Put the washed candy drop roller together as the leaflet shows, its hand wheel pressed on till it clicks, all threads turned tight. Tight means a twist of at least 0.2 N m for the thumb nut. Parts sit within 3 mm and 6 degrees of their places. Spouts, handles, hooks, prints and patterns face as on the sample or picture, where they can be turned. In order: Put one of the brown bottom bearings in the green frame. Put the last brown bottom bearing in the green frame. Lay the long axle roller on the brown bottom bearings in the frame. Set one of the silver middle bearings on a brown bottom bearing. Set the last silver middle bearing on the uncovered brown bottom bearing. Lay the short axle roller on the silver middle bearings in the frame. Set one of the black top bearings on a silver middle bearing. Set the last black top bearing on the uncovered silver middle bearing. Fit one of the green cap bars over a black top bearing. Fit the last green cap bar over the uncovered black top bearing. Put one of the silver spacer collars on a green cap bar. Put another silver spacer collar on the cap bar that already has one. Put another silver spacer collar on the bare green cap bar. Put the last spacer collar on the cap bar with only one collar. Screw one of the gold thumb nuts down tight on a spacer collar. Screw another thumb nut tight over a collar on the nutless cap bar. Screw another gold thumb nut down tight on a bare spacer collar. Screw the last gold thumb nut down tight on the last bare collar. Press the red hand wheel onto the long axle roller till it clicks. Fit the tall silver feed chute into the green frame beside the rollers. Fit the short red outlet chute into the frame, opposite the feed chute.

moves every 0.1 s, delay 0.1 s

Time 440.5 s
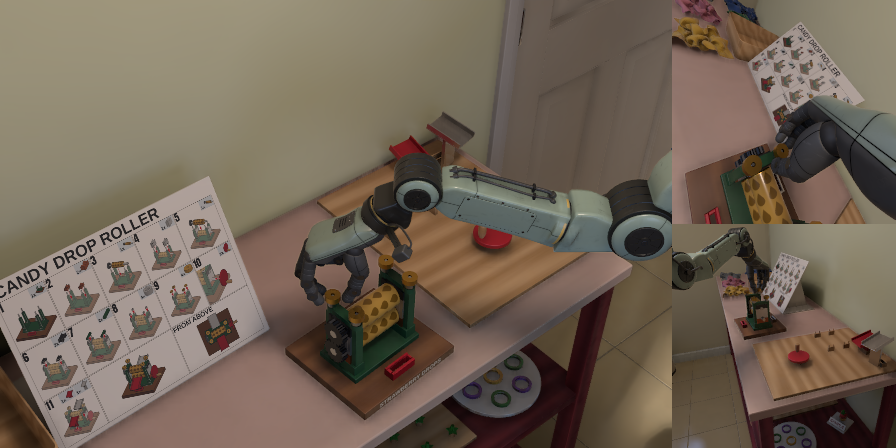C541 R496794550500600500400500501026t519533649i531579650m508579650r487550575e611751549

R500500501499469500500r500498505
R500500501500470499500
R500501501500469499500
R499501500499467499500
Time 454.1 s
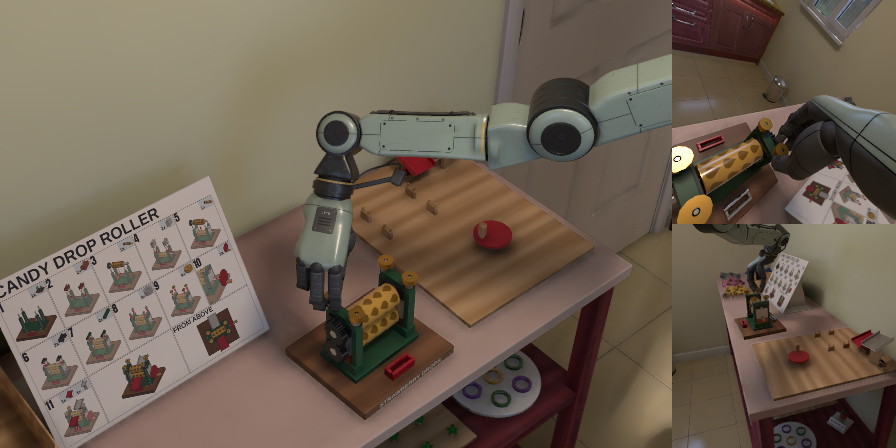C541 R496794550500600500473500404017t520538648i531575650m508574649r487549577e581717564

R500499500500502500500t503532487i498484494m499486493r500500497
R500499499500508500500t503532487i497483494m499485493r500500497
R500499499500513500500m499485494r500500497
R500499500500518501500m500486494r500500497
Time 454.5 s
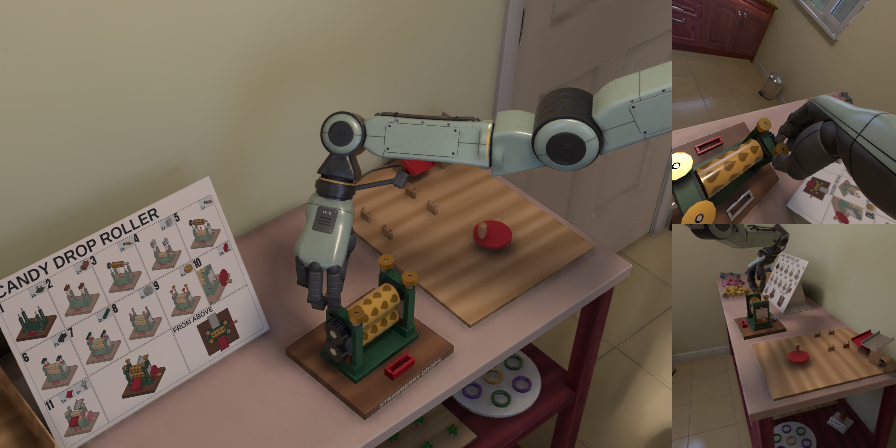C541 R496794550501600500463500407016t520539648i531574649m507574649r487549573e585724563

R500499500500521501500t503530488i498485495m500487495r500501497
R500499499500523500500t502527490i498486496m500488495r500501497
R500499499500528500500t502526491i498487496m500488495r500501497
R501499499500532500500t502524491i498488496m500489495r500501497
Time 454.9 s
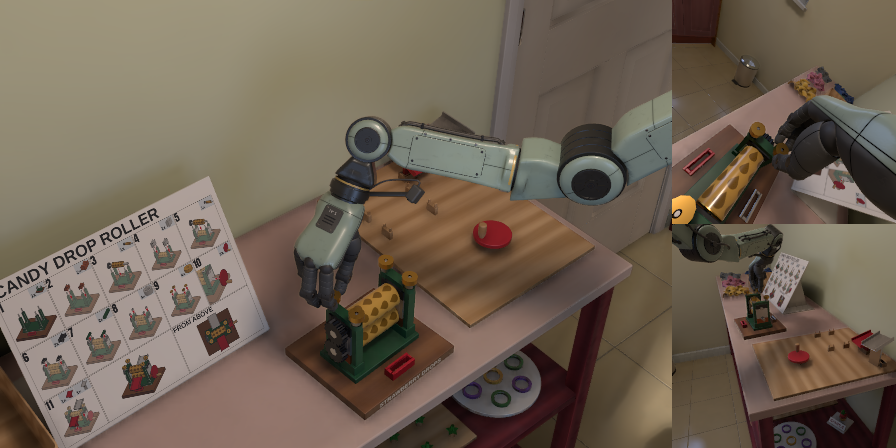C541 R496794550501600500432500427016t520539648i531574650m508574649r487550570e597739559

R501499499500534500500t502522492i498489496m499490496
R500499499500534501500t502520494i498491497m499491497r499501499
R500499499500532501500m499491496
R500499499501531500500
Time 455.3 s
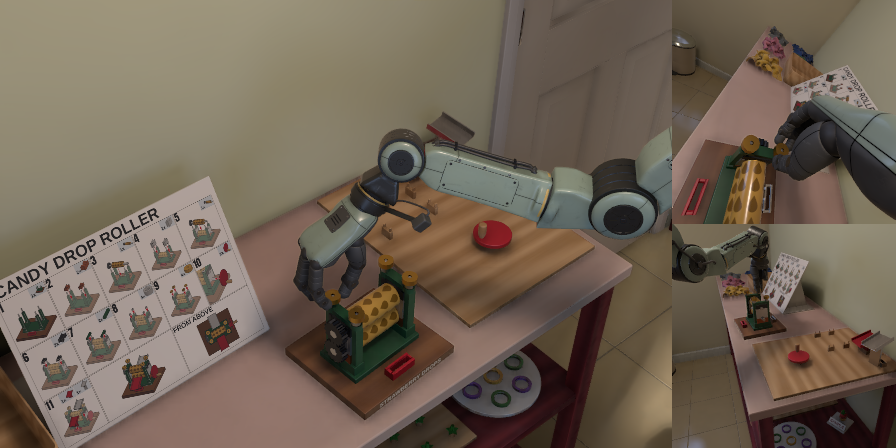C541 R496794550500600499405500470017t519538649i531574650m508574650r486551568e608749553

R500500499501531500500
R500499499501530500500
R500499499501530500500t503519494m500492497
R500500499500531500500
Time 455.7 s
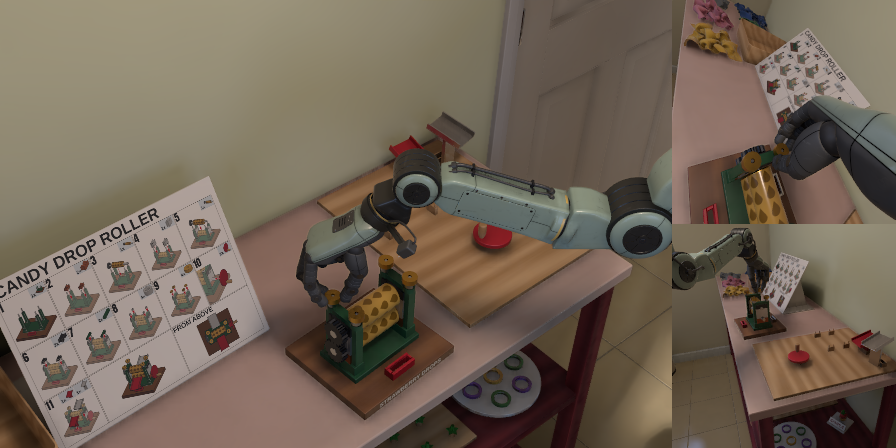C541 R496794550500600499401500517017t519538649i531574650m507574649r486551568e612752547

R500499499500531500500
R500499499501531499500
R500499499501533499500
R500499499501534499500
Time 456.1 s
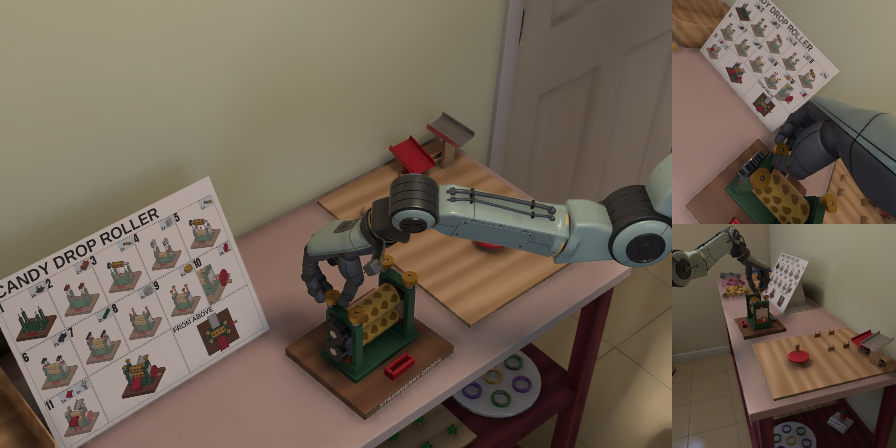C541 R496794550499600499421500562017t519538649i531574650m507575650r486551568e608749541

R500499499501534499500
R500499499501535499500
R500499499501535499500
R499499499500531499500
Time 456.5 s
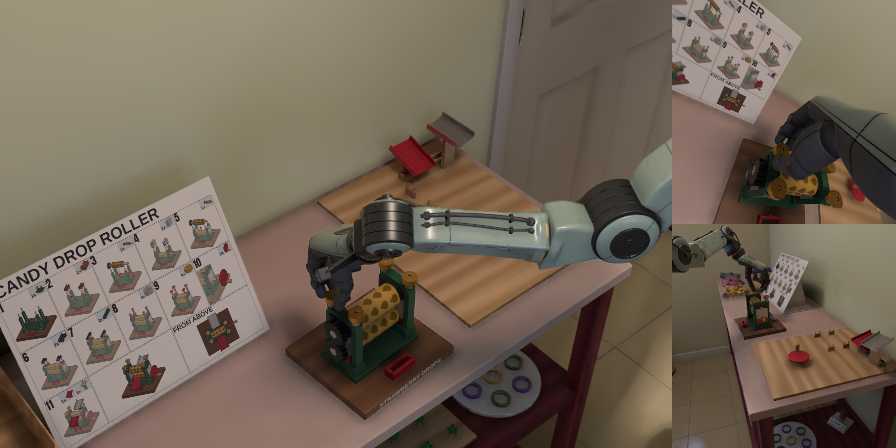C541 R496794550499600500464500593017t519539649i531574650m507575650r486551568e597739535

R500499499500526499500t504520494i498490497m500490496
R500499499500523499500t504518494i498491497m500491496
R500499499500520498500t501508498i499496499m500496499
R500499499500517498500t499500500i501500500m499500500
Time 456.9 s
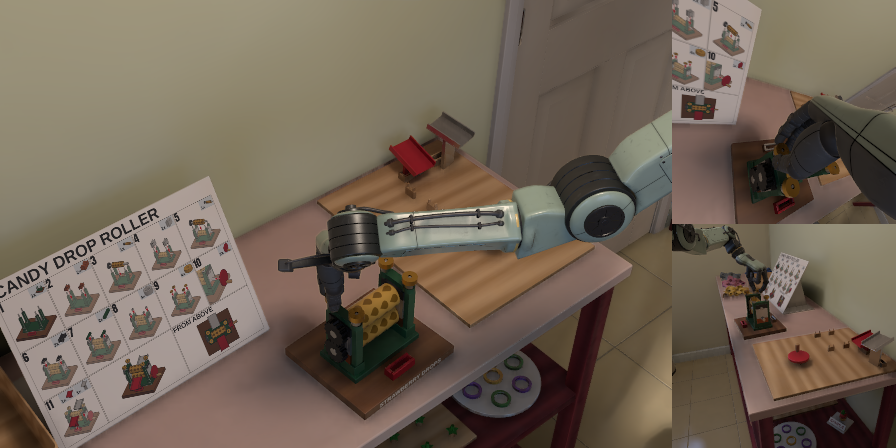C541 R496794549499600500503500600018t519538649i531575650m508575650r486551568e585725532

R500499499500508499500t500499500i500501500m500501500
R501499499500495499500
R501500500500486499500t501499500i500501500m500500499
R501500500500480500500t500498500i500501500m500501500
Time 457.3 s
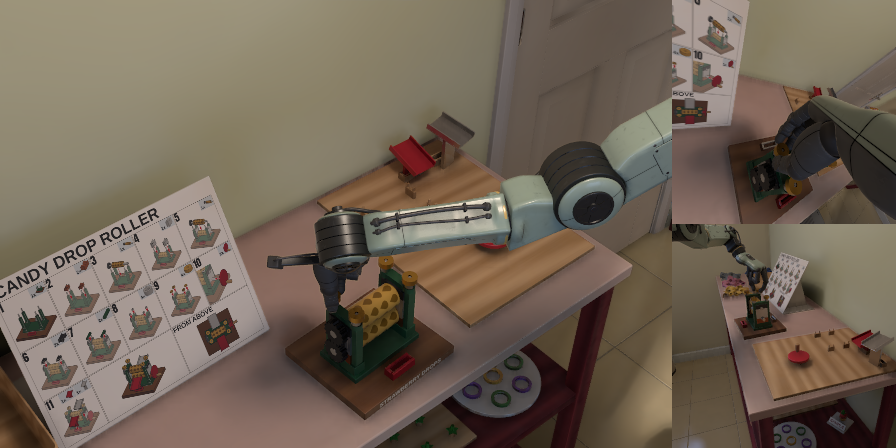C541 R496794549500600500497500600021t519537649i531577650m507577650r486551568e585725532

R501500500500478500500t500497500i500503500m500503500
R502501500500476500500
R501501500500471500500
R501501501500468500500t500498500i500499500m500500499r500499502
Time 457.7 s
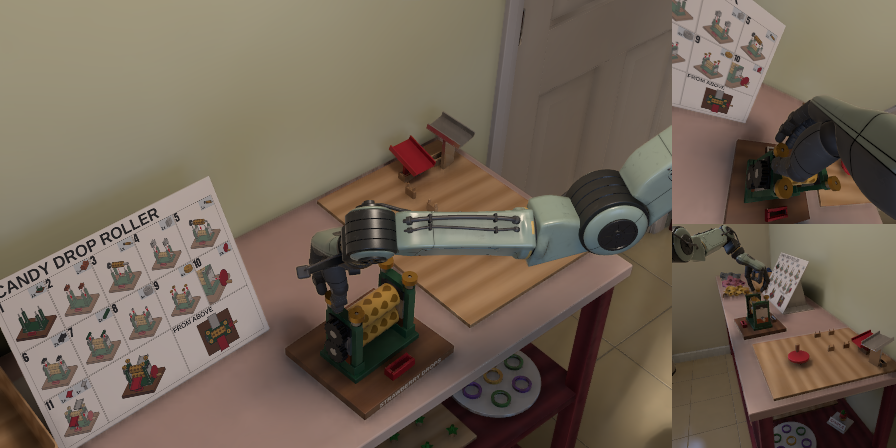C541 R496794549500600500458500591026t519534649i531580650m507580650r486551568e598740535

R501500501500466500500i500499500m501499500r500499506
R501500501500465500500t501499500r501497508
R501501501499466501500r501498508
R500501502499467501500
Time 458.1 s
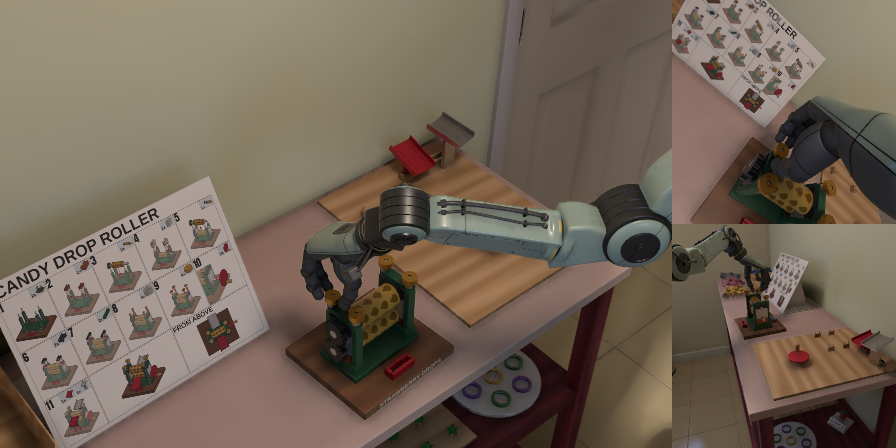C541 R496794549500600500418500557027t519533649i531579650m508579650r487548576e609749541

R500501501499468500500r500500503
R500500501499469500500r500500502
R500500501499470500500
R500501501499470500500
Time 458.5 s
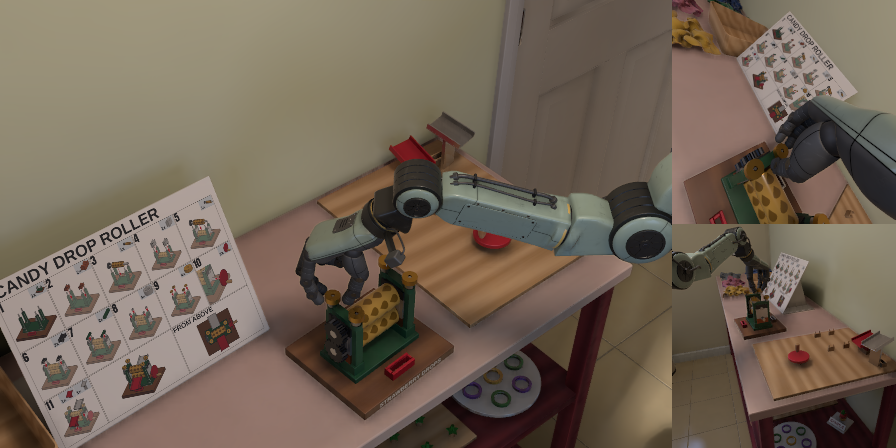C541 R496794550500600500401500513027t519533649i531579650m508579650r487548579e612751547

R500501501499470500500
R499500501499470500500
R499500501499469500500
R500501501499468499500
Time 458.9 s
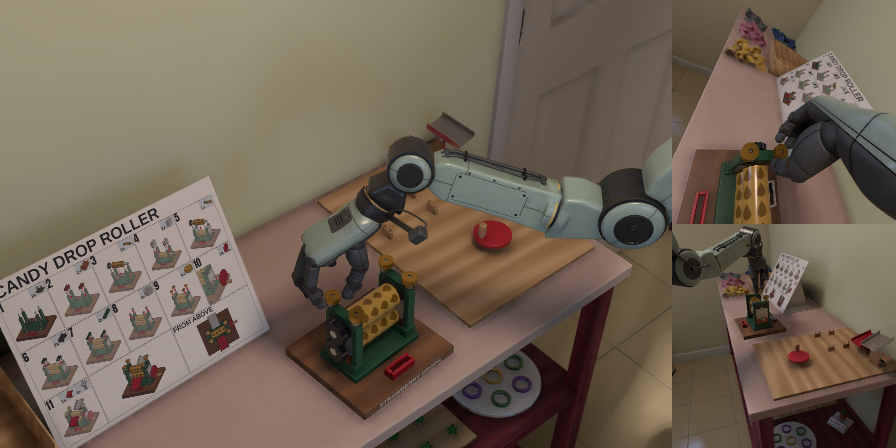C541 R496794550500600500406500466027t519533649i531579650m508579650r487548579e608748553

R500500501499467499500
R499500501500466500500
R499500500500467500500
R500499500499471499500
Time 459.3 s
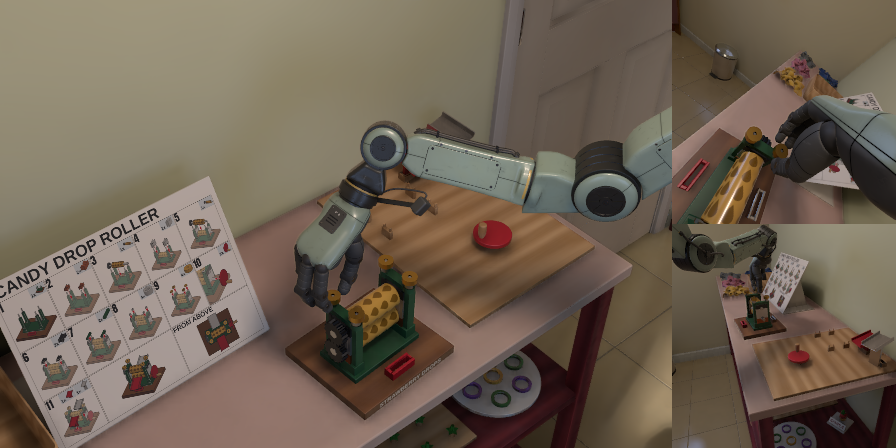C541 R496794550499600501435500424027t519533649i531579650m508579650r487548579e596738559

R500499500499476499500
R500500501500478500500t500502500i499498500m500498500
R500500501500481500500t500505500i499494500m500495500
R500499500500485499500t500505500i500494500m500494500
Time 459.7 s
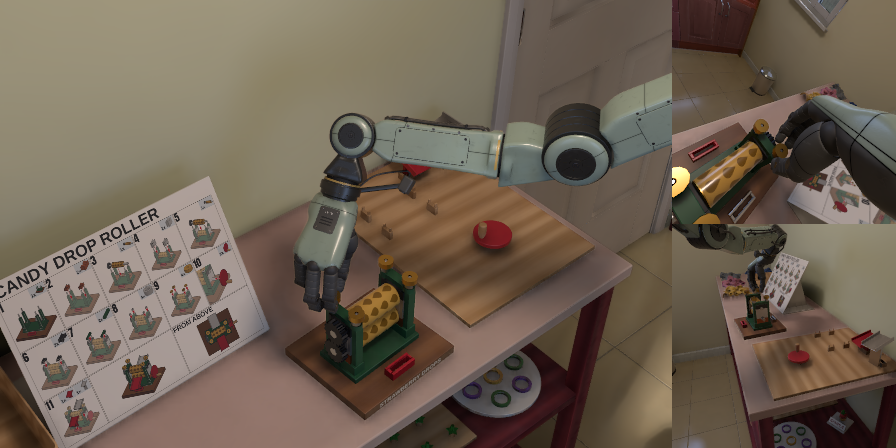C541 R496794550500600500465500406023t519534649i531576650m508577650r487548579e585723563

R500499500500490500500t500502499i500498499m500499499
Rt501517495i499492497m499494497r500500498
Rt503531489i497486495m499488494r500500496
Rt503527490i498487495m499489495
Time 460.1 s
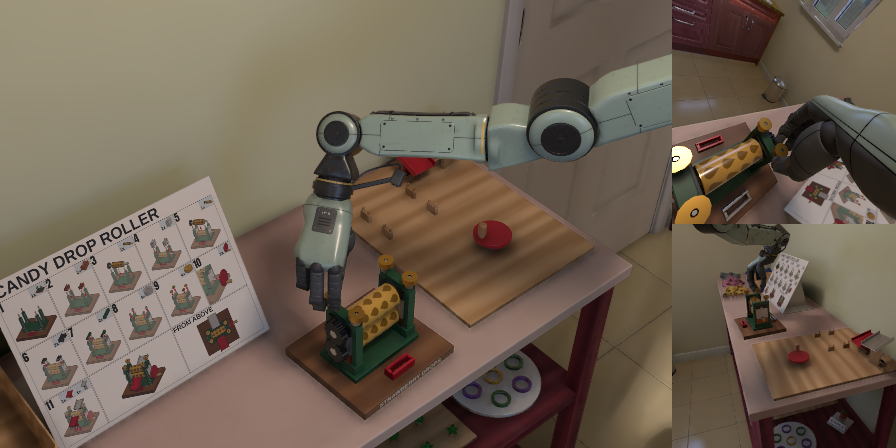C541 R496794550500600500473500404017t519537648i531575650m508573649r487548577e581717564

Rt503530488i498484494m500489495r500500496
R500499499500505500500t503527490i498485495m500490496r500500497
R500499500500511499500r500500497
R501499500500516500500t504531487i496484494m500488494r500501497
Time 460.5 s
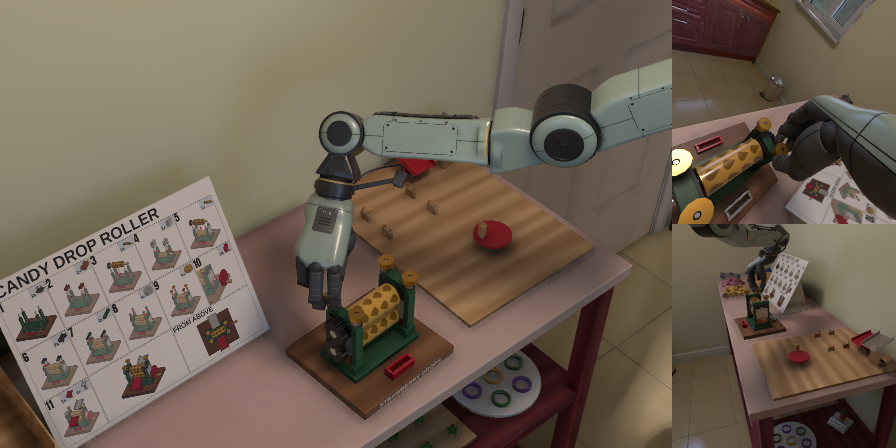C541 R496794551500600500466500406016t519538648i532574650m508573649r487548573e584722563

R501499499500519500500t504529489m500488495r500501497
R501499499500521500500t503522492i497487495m500492496r500501497
R501499499500524500500t504526490i498485495m499490496r500501497
R501499499500530500500t505529489m499488495
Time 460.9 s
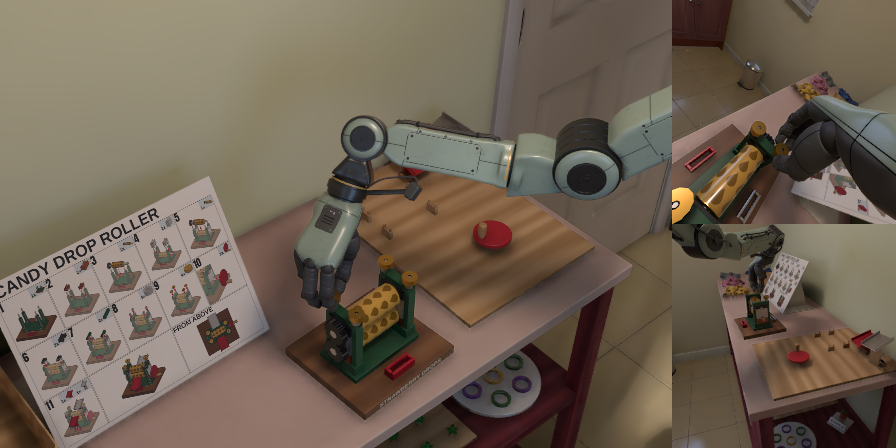C541 R496794550501600500437500422017t518538648i531574650m508574649r487550569e595737560

R501499499501534500500r500502498
R500499499501534500500t505528489
R500499499500533501500
R500499499500532501500
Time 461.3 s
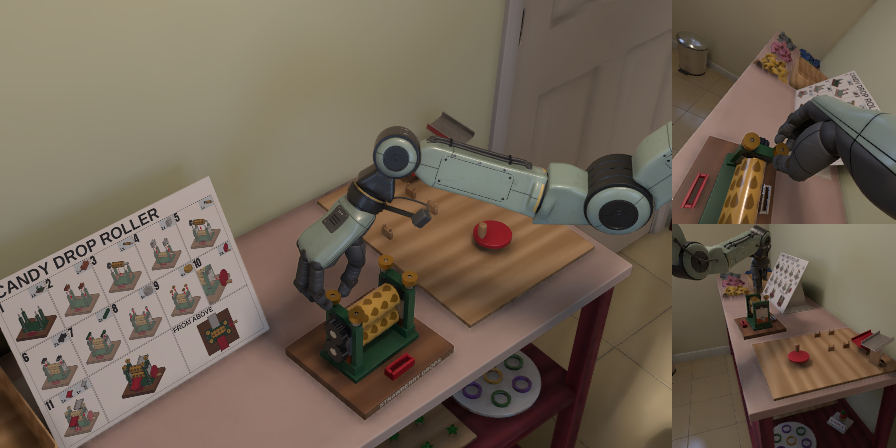C541 R496794550500600499407500463016t519538648i531574650m508574649r487552567e607748554

R500499499501531500500t505527490m500489495
R500499498501530500500
R500499498501530500500
R500499498501531500500
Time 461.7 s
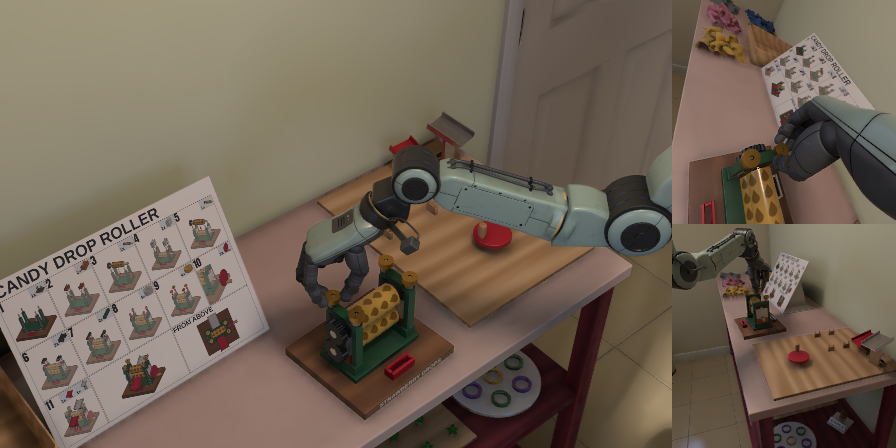C541 R496794550500600499400500510017t519538648i531574650m508574649r487552567e612751548

R500499499501531500500
R500499499501531499500
R499499498501532499500
R499499498501533500500
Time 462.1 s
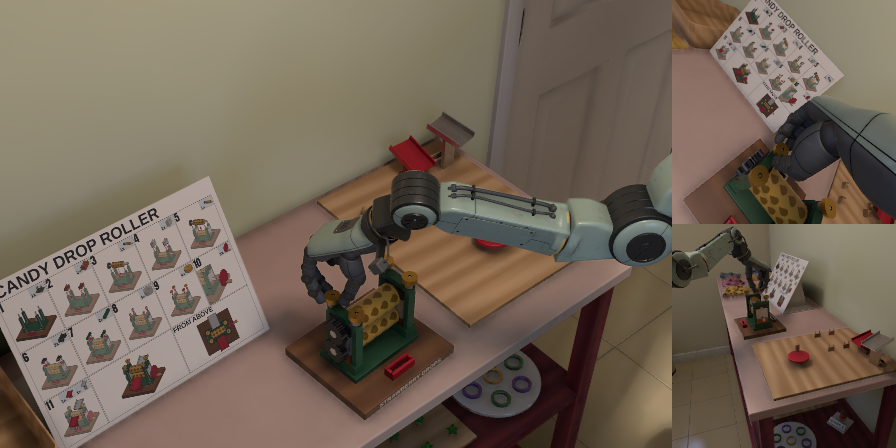C541 R496794550500600499417500556016t519538648i531574650m508574649r487552567e609750542

R500499499501534500500
R499499499500535499500t506526491
R499499499500535499500
R499499498501533499500
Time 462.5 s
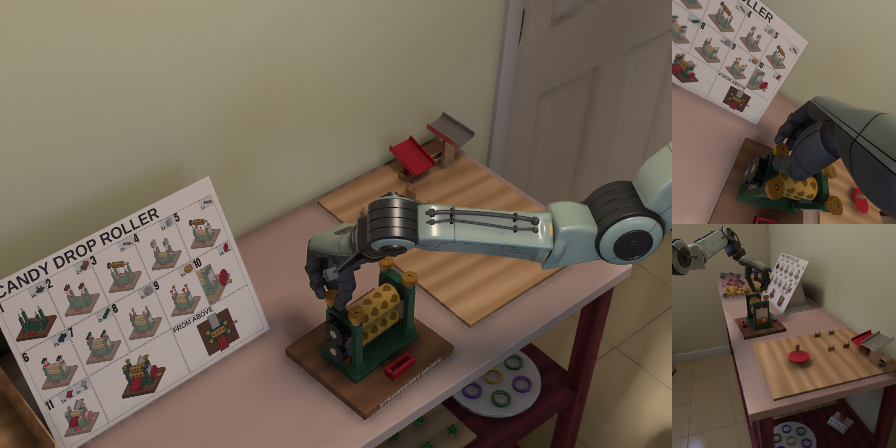C541 R496794550499600499457500590017t519538648i531574650m508574649r487552567e599741536

R499499498501529499500
R499499499500524499500t505525491m499490496
R499499499500521499500t503519494i498489496m500492497
R499499499500518499500t501506498i499496499m500497499
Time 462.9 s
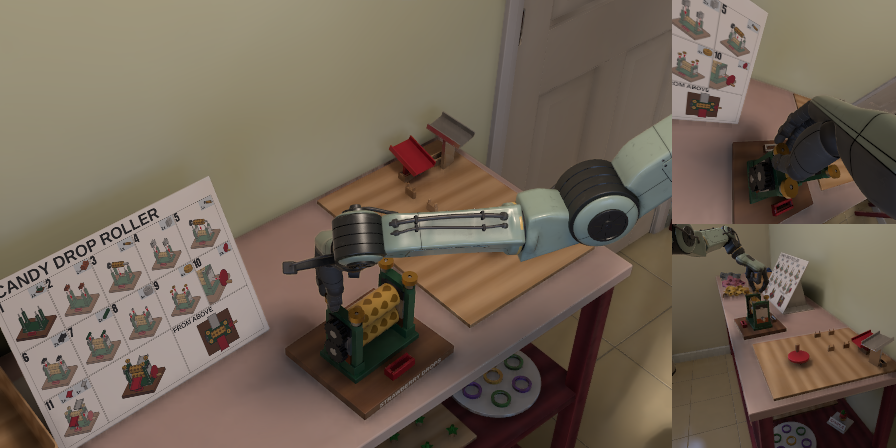C541 R496794549499600500495500600016t520539648i531574650m507575649r487552567e587727532

R500499499500515499500t500499500i500501500m501500500
R500499499500505499500
R500499499500493499500t501499500i500501500m500500499
R501500499500484499500t500499500i500501500m500500499
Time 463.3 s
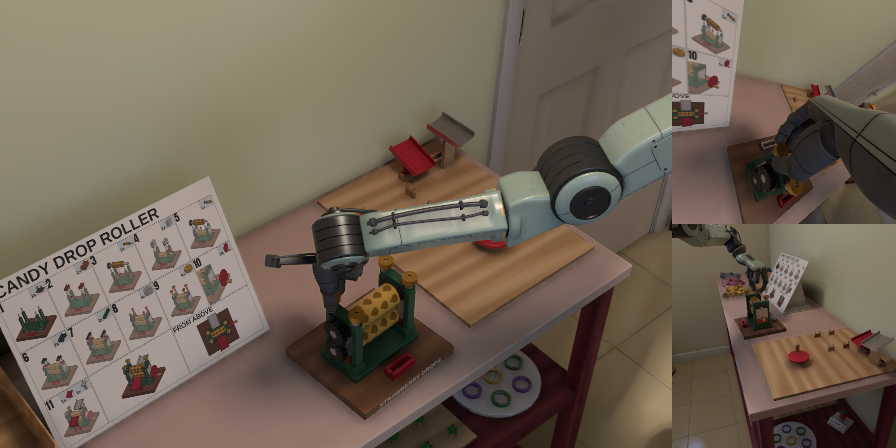C541 R496794549500600500503500600020t520537648i532576650m508577650r487552567e583723532

R501500499500479499500t500497500i500503500m500502500
R501500500500478500500t500498500m500502500
R501500500500476500500
R501501500500471500500
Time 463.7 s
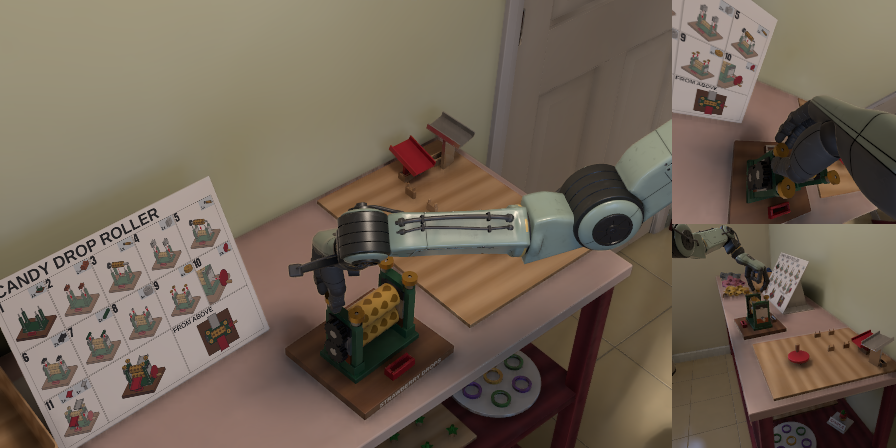C541 R496794549500600500469500595025t520535648i532579650m508579649r487552567e595737534

R501501501500468500500
R501500502500466500500i500499500m500499500
R501500501499465500500
R501501501499466500500t500499500r500498504
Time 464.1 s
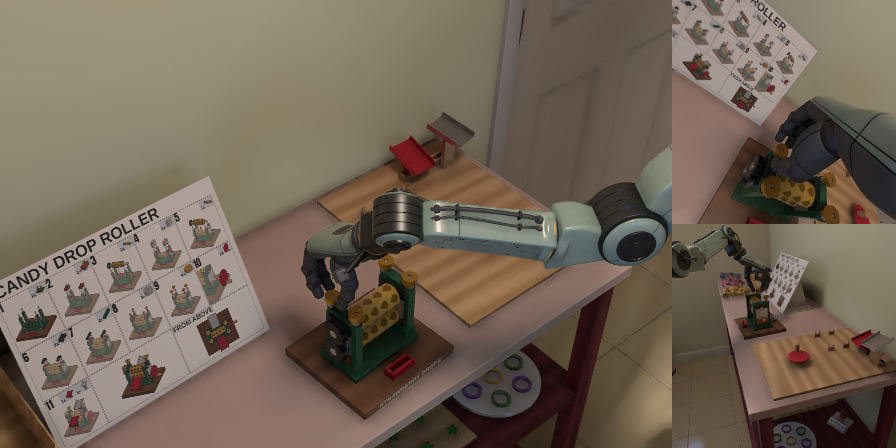C541 R496794549501600500425500567025t520535648i532578650m508579649r487552567e606748540

R500501501499467501500i499500500r500498506
R500501501499469501500i499501500r500498507
R500500501500470500500r500499506
R500500501500470500500r500499505
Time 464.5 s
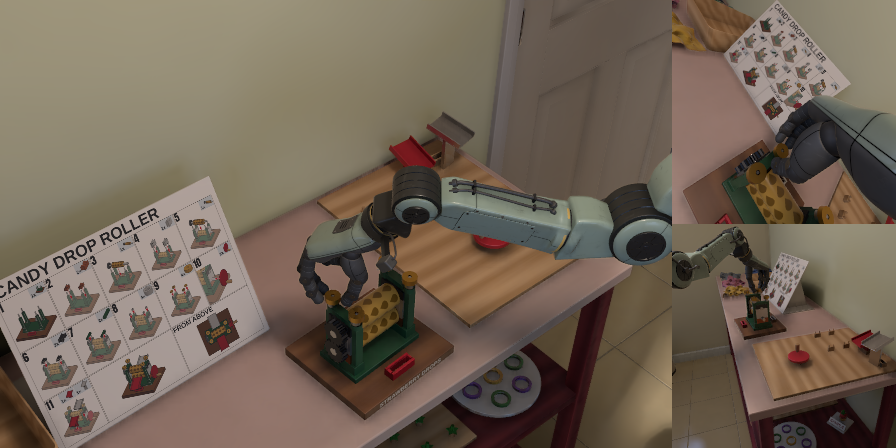C541 R496794550500600501403500524026t520534648i531579650m508579649r487549575e611751546

R500500501499469500500t500499501m500501501r500499504
R500501501499469500500r500500503
R499501501499470500500
R500501501499469499500
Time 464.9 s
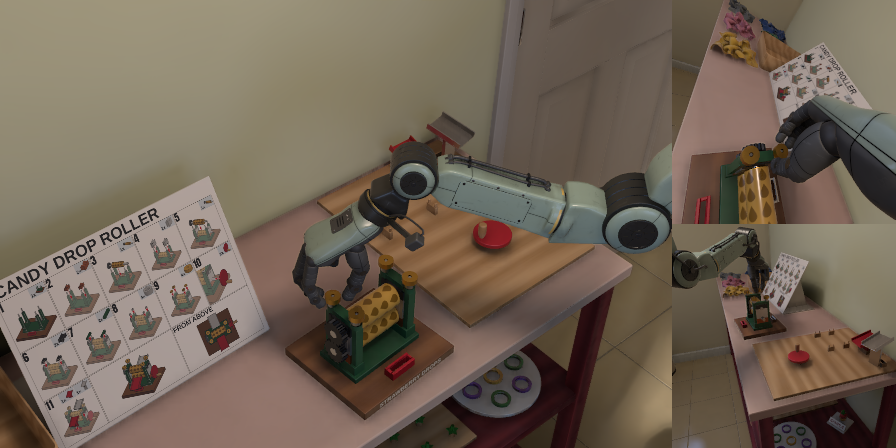C541 R496794550499600501403500477027t519533649i531579650m508580650r487549579e609750552

R500500500499468499500
R500500500499467499500
R500500501499466499500
R499500501499467499500
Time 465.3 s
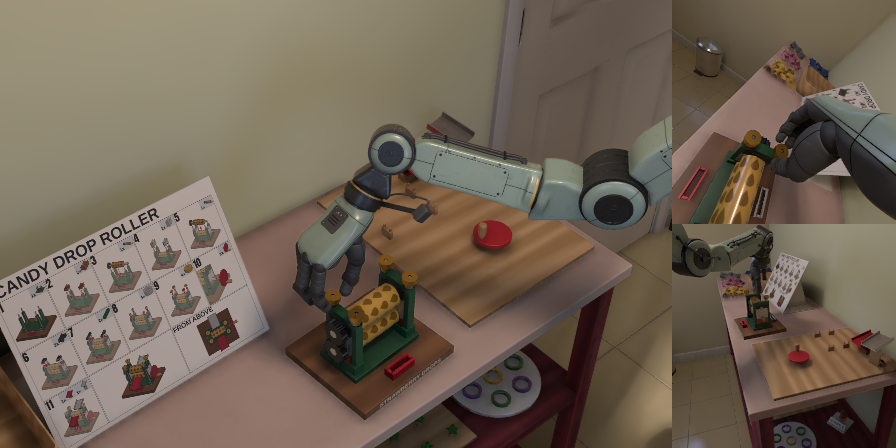C541 R496794550500600500427500432027t520533649i531579650m508580650r487549579e599741558

R500499501499472499500
R500499500500476499500
R500500500500478500500t500503500i500498500m500497500
R500500500500482500500t500506500i500495500m500494500
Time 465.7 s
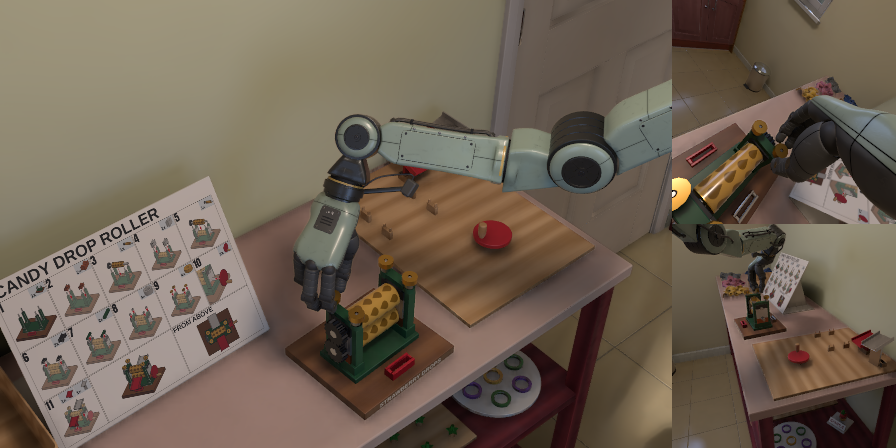C541 R496794550500600500459500409026t520533649i531579650m508579650r487549579e587727562

R500499500500485499500t500506500i500495500
R500499500500491500500t500501500i500495500m500494500
R500499500500497500500t500506498i500497499m500497498
Rt502522493i498490497m500491496r500500498
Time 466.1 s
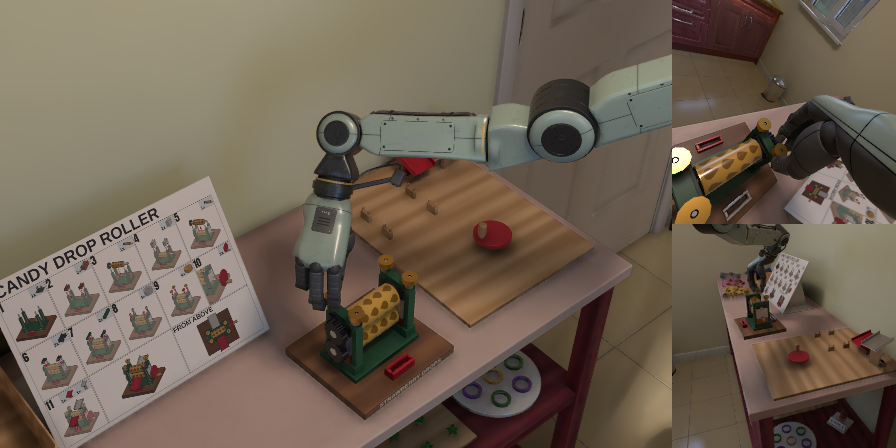C541 R496794550500600500473500404020t520535649i531575650m508574650r487549579e581717564

Rt504537485i497484494m499485492r500500496
Rt505542481i497481492m499482491
Rt505540482r500500497
R501499500500505500500i496480492r500500497
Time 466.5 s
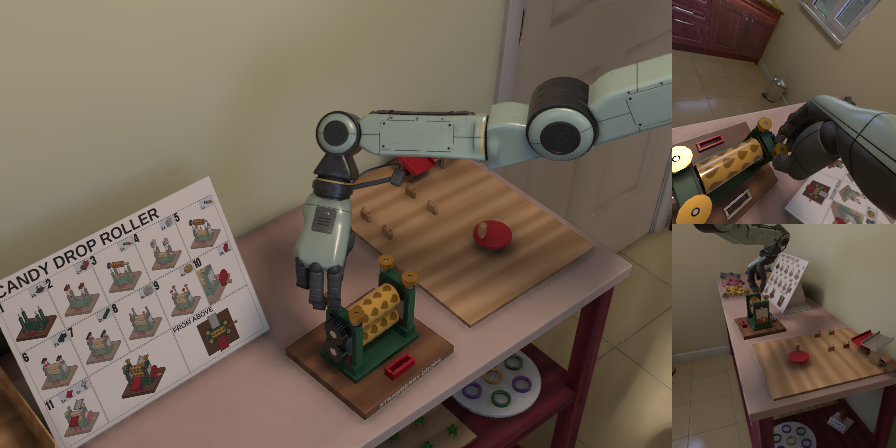C541 R496794551500600500473500404015t519539648i532574650m508572649r487549575e581717564

R502500500500511500500r500500497
R502500500500516500500i496479492r500500497
R502500500500520500500t506539482r500501497
R502500499500522500500
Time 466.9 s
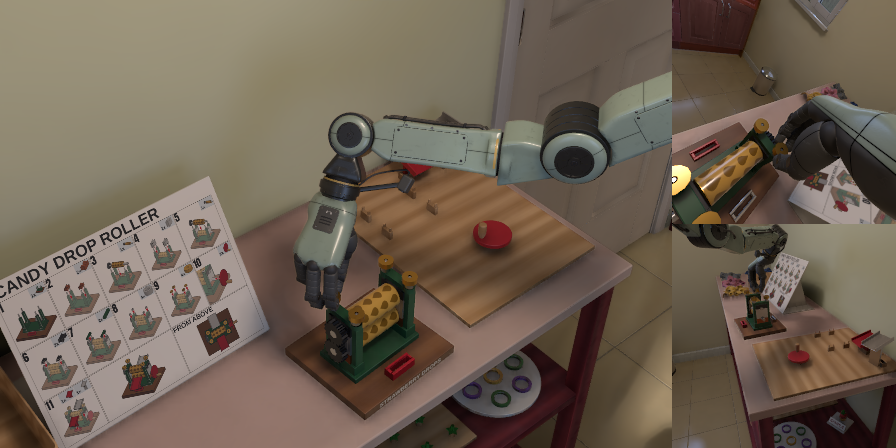C541 R496794551500600500451500413015t519539648i532574650m508573649r487549571e590730562

R502500499500525500500m499482492r500501497
R502500499500530500500
R502500499500533500500
R502500498500533500500t507539483r499502499
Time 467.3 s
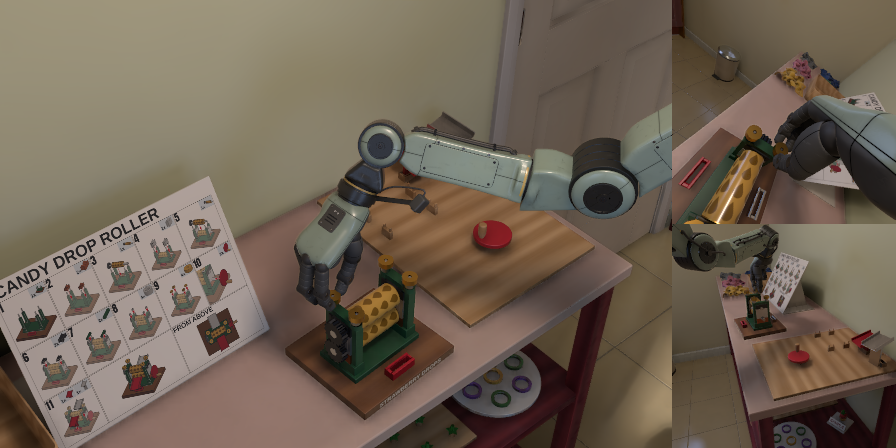C541 R496794551501600499419500442015t518539648i532575650m508573649r487550568e602743557

R501500498500532500500
R501500498501532500500
R501500498501531500500
R501500498501531500500
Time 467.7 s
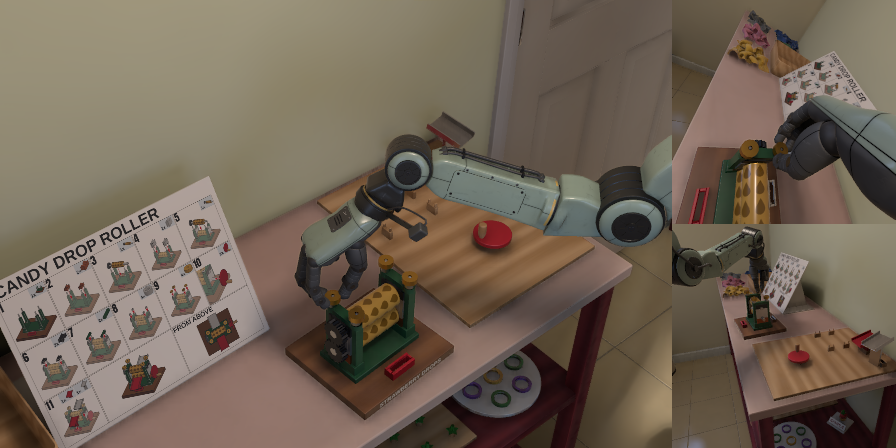C541 R497794551500600499401500486015t519540648i532575650m508573649r486552568e610750551

R501500498500530500500
R500500498500524500500
R500500499501516500500
R500499499501508500500t509539482
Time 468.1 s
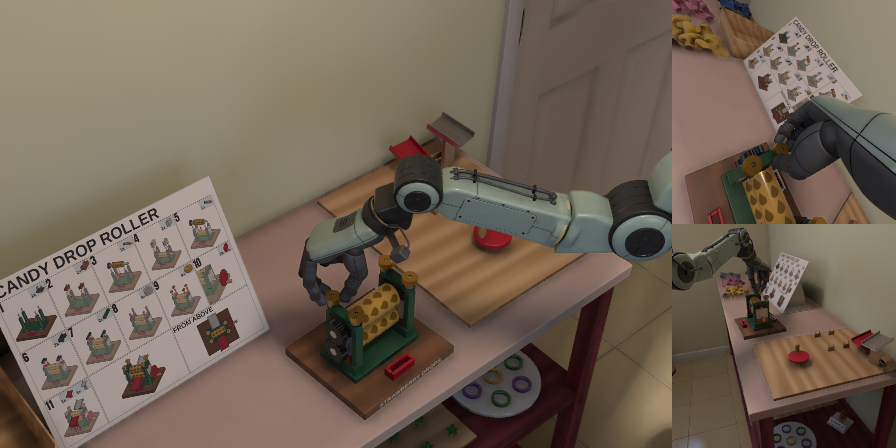C541 R497794550500600499402500522015t518540648i532575650m508573650r486552568e612752546

hold
R500500499500501500500
hold
hold
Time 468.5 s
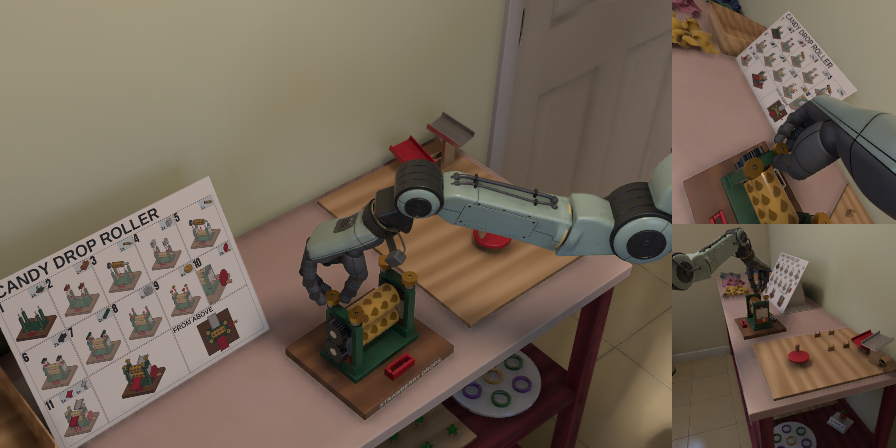C541 R497794550500600500403500524015t518540648i532575650m508573650r486552568e612752546

R500500499500509500500t510538483i495478491
R500500499500518500500
R500500498500520499500
R500499498500519499500
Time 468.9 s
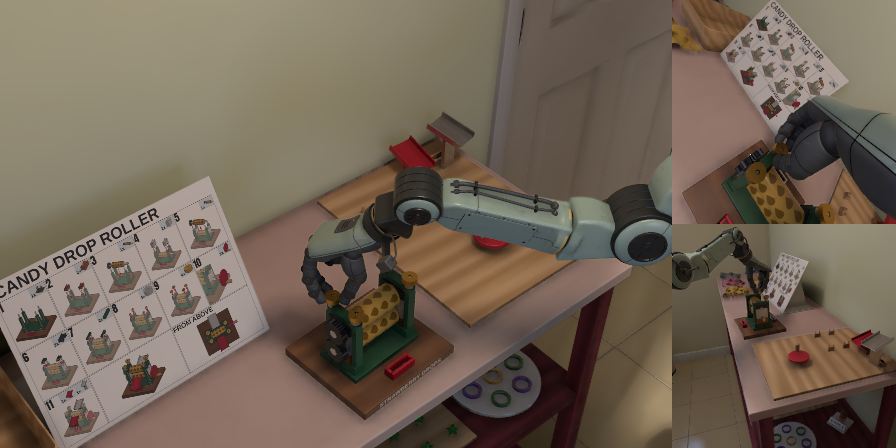C541 R497794550500600500410500544015t518539648i531575650m508573650r486552568e611751544

R500499499500512500500
R500500499500505500500
hold
Rt512539482
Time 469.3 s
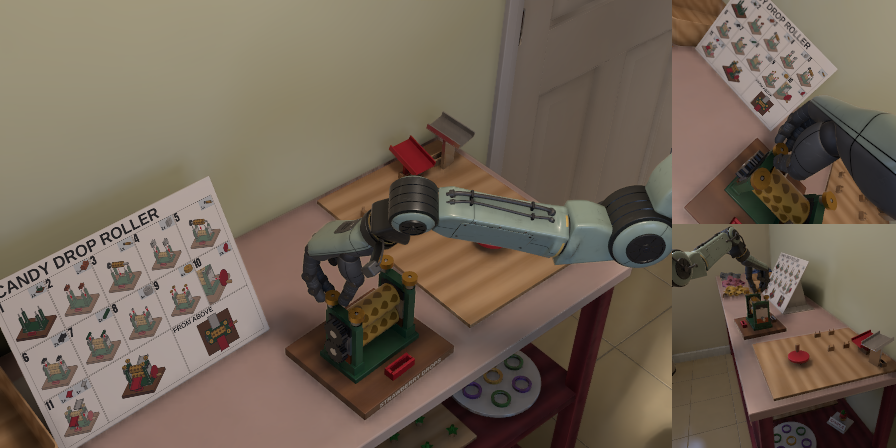C541 R497794550500600500415500553015t517539648i531575650m508573650r486552568e610750542

R500500499500502500500
R500499499500509500500
R500500499500517499500
R499500498500520499500
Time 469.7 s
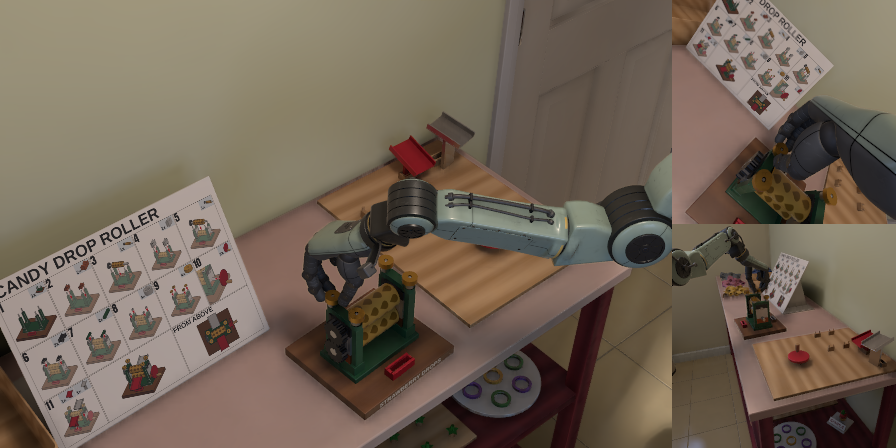C541 R497794550500600500423500563015t517539648i531575650m508573650r486552568e608749541

R499499498500520500500
R499499498500512500500
hold
R499499499500502500500t515539482i496477491m499481491
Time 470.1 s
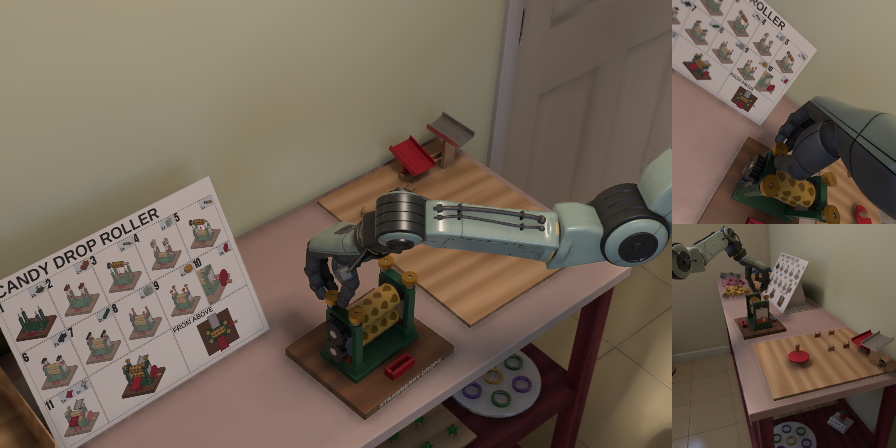C541 R497794550500600500435500576015t516540648i531575650m508573650r486552568e605746539

hold
hold
R499499498500506500500
R498499498500512500500
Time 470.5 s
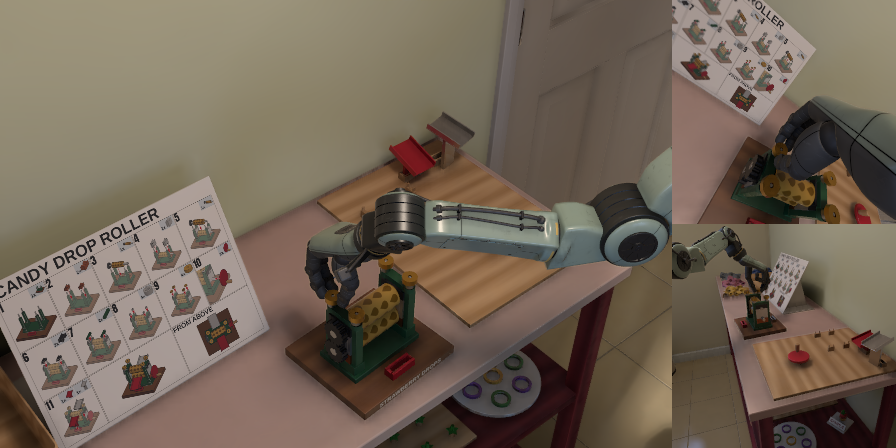C541 R497794550500600500438500579015t516539648i530575650m509573650r486552568e604746538

R498500498500514500500t516539482
R498499498500513500500
R499499498500509500500
hold
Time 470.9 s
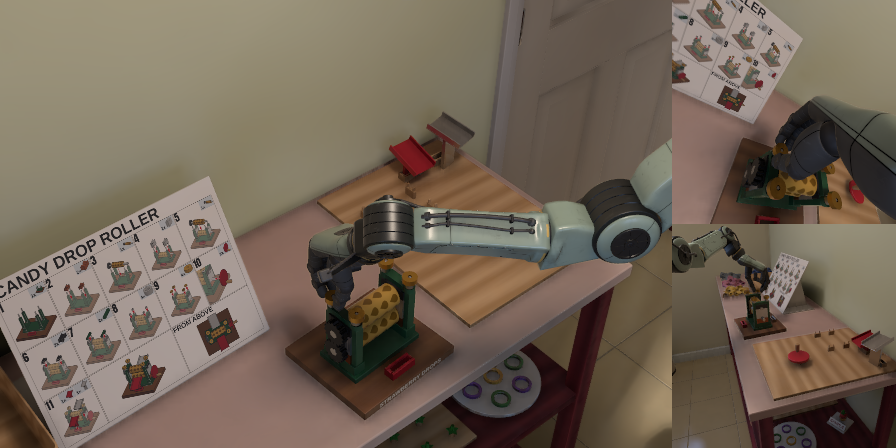C541 R496794550500600500452499588016t521539648i530574650m509574650r486552568e600742536

hold
R499500498499507500500
R499500498499513500500
R499500498500514499500
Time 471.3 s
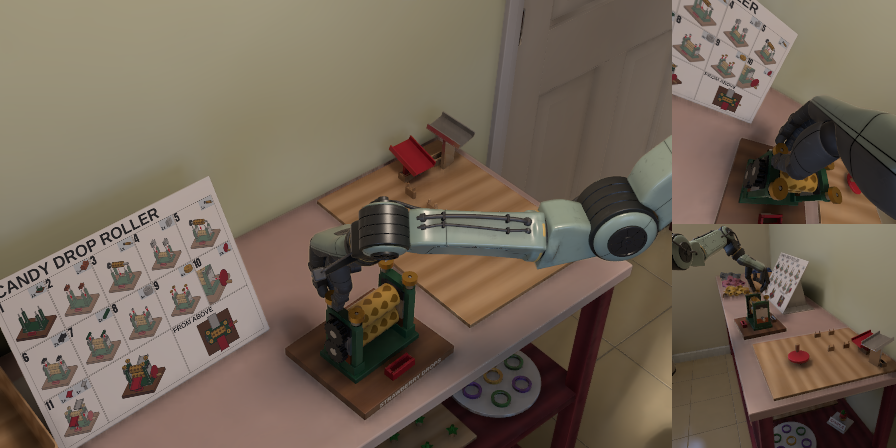C541 R496794550499600500461500592016t521539649i530574650m509574650r486552568e598740535

R499500498500513499500
R499500498500509500500
Rt511540482m498479490
hold
